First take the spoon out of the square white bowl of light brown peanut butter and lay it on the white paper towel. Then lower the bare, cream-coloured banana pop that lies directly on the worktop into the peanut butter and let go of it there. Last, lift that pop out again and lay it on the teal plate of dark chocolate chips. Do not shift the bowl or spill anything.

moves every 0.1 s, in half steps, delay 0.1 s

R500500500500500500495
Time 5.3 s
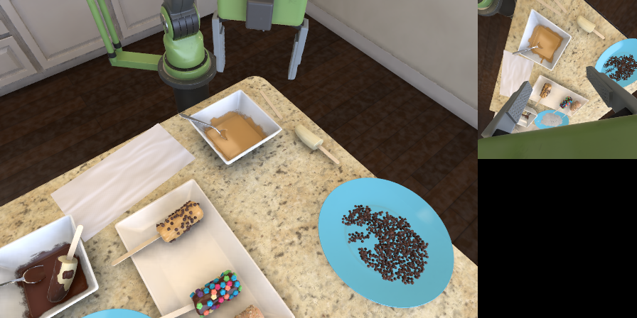C557 R510584351500600500599500487104

R495506503502494499500
R487516509504482499485
R476528514510468500500
R468538520513454501487
R460548523516444501500
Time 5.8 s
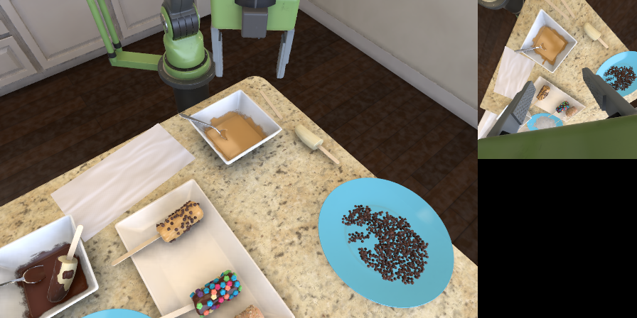C557 R506589354500600506600500508082

R457550525517440503486
R455550526516440506500
R455552526516440509486
R455552526514440510500
R454552525514440510486
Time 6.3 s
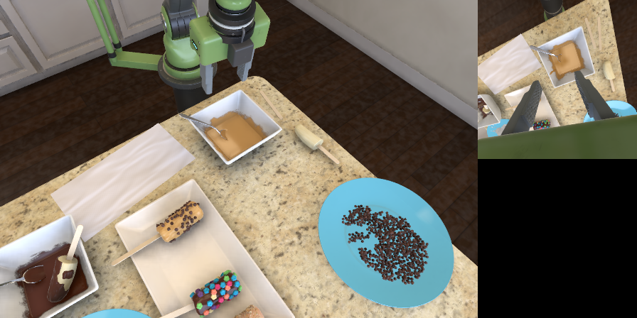C557 R496601360490598516585500553058

R454550525512438511500
R454550522512440514486
R453552523509438516500
R453554523507440514491
R455554519505444514500
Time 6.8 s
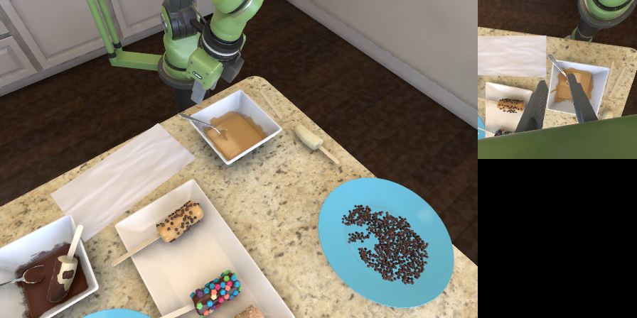C557 R483615366469594515545500589034

R458554517505450514500
R466546514502462511500
R476536507502476506500
R487522502501488504500
R493512500499494503500
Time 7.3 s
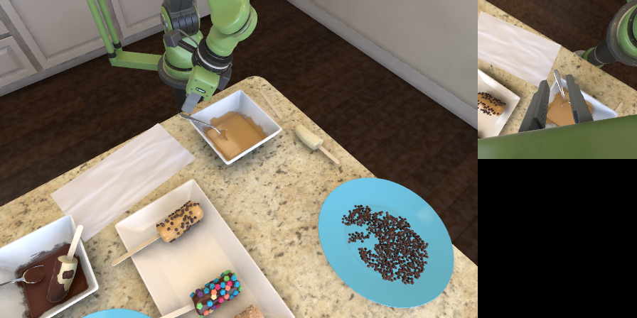C557 R475626369458590505512500599030

hold
hold
R500502500
R493516500
R484530501
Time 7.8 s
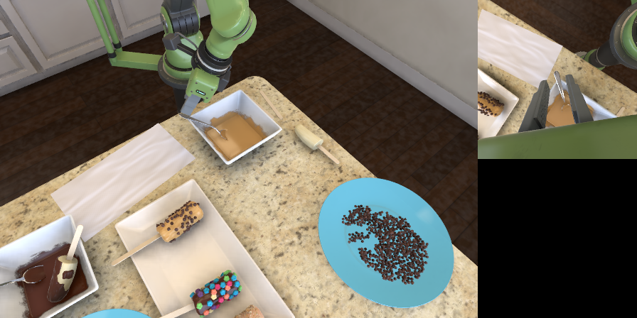C557 R474628369457590504510500599030

R480540502501498497500
R480540502
R484534501
R488524501500500500478
R493514500
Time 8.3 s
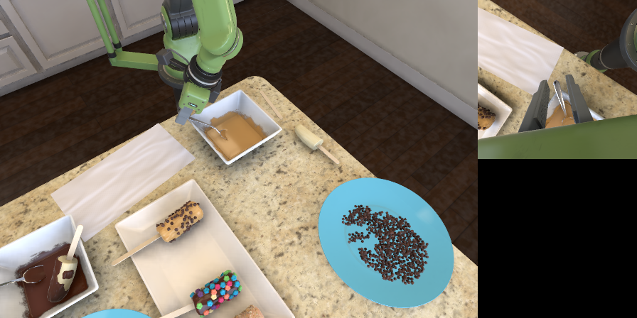C557 R469637370458591504510500600030

R497504499
hold
hold
hold
R500496500
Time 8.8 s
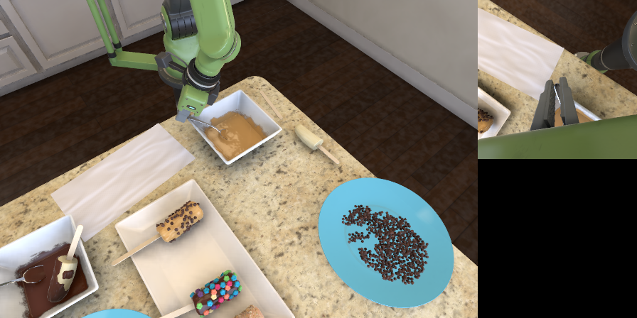C557 R469638370458591504510500600010

R500476500501500509497
R497454499501500519500
R497440499502500530500
R496438501503502537500
R497450499504502531500
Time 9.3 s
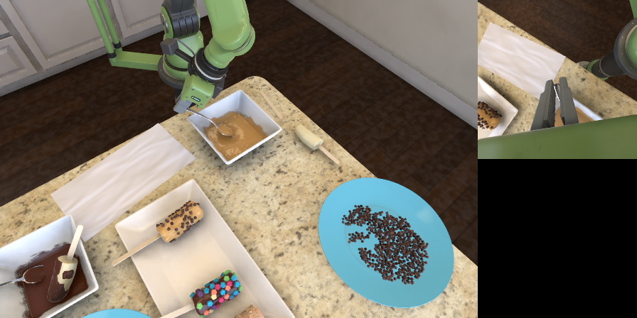C557 R468628369445583505510500600010

R497466499503500522500
R498482501502500513500
hold
hold
hold
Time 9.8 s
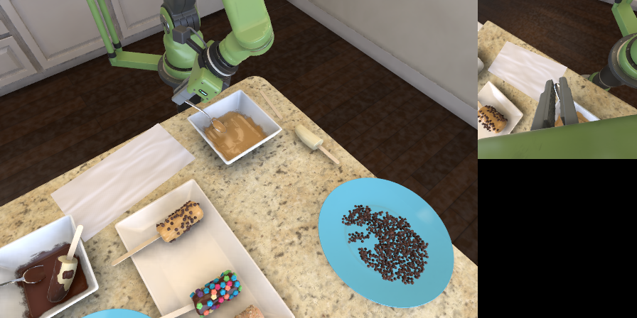C557 R468622370433574507510500599010

hold
hold
hold
hold
hold
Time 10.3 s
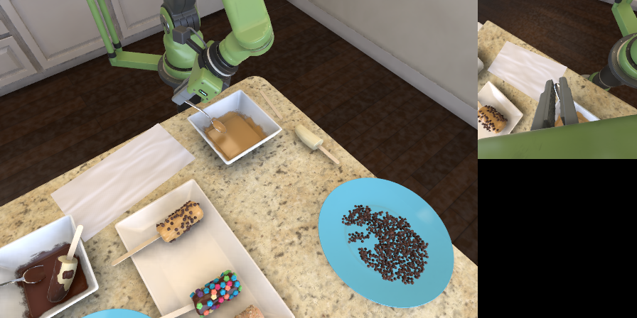C557 R468622370433574507510500599010

hold
hold
hold
hold
hold
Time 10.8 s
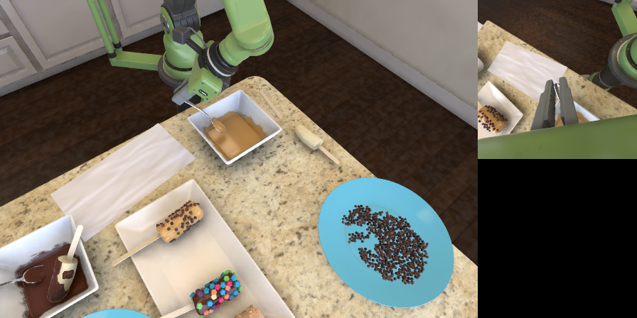C557 R468622370433574507510500599010

hold
hold
hold
hold
hold
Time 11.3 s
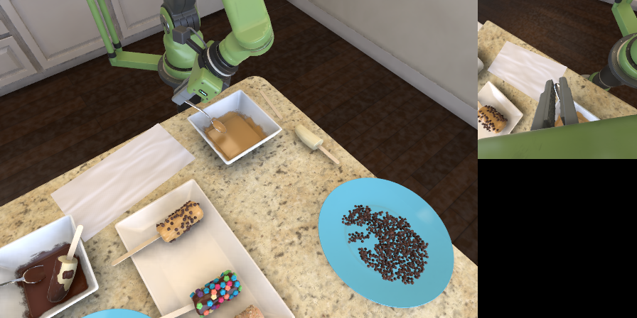C557 R468622370433574507510500599010

hold
hold
hold
hold
hold
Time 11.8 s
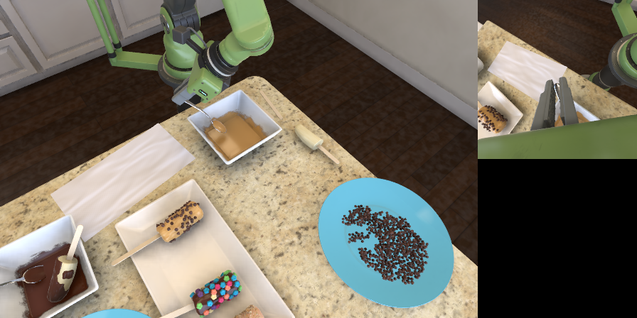C557 R468622370433574507510500599010

hold
hold
hold
hold
hold
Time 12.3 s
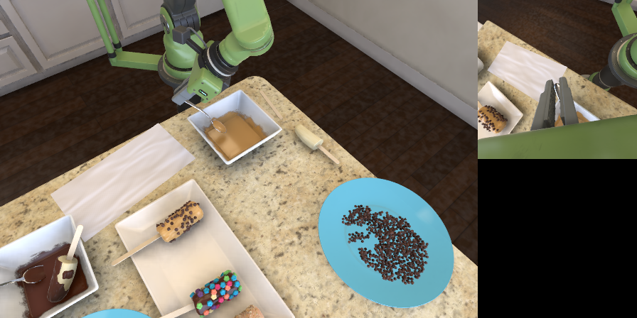C557 R468622370433574507510500599010

hold
hold
hold
hold
hold
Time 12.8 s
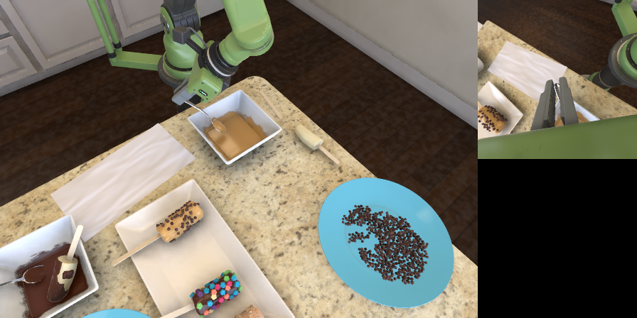C557 R468622370433574507510500599010

hold
hold
hold
hold
hold
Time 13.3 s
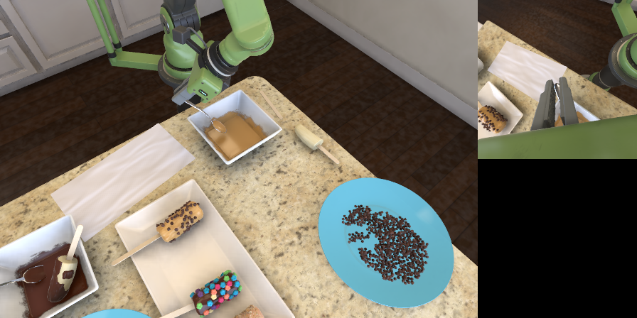C557 R468622370433574507510500599010

hold
hold
hold
hold
hold
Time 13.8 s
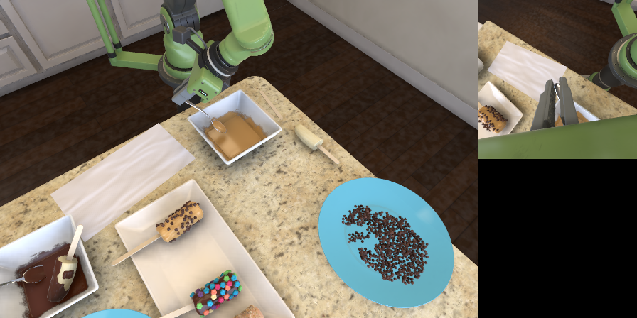C557 R468622370433574507510500599010

hold
hold
hold
hold
hold
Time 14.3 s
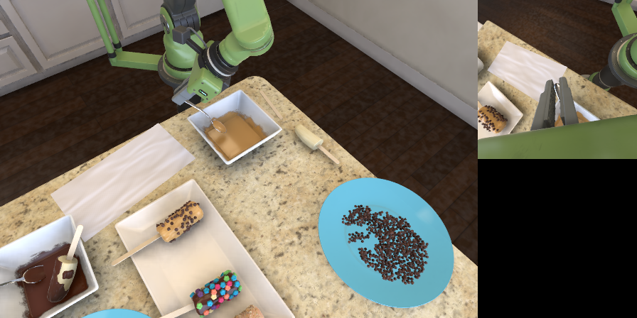C557 R468622370433574507510500599010

hold
hold
hold
hold
hold
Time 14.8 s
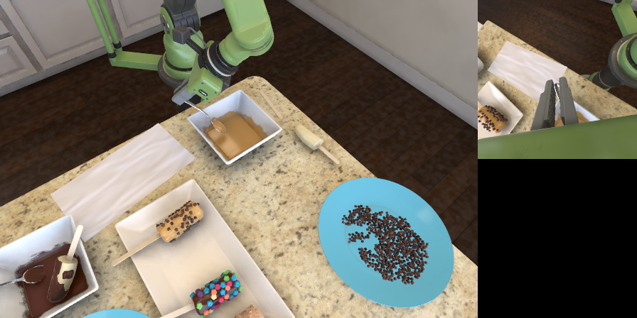C557 R468622370433574507510500599010

hold
hold
hold
hold
hold
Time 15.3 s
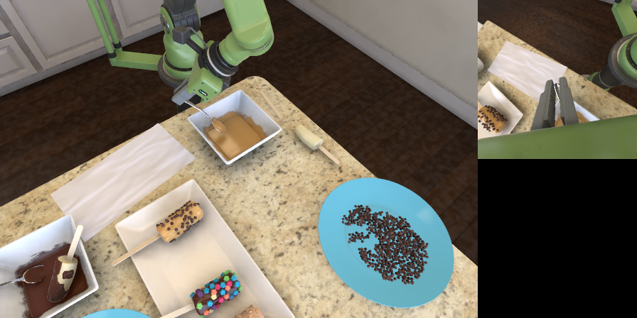C557 R468622370433574507510500599010

hold
hold
hold
hold
hold
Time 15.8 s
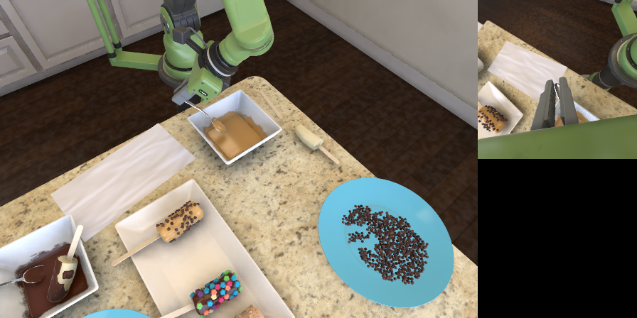C557 R468622370433574507510500599010

hold
R502502499498500487500
R502506499498500472500
R504510499495500455500
R507514500495500443500
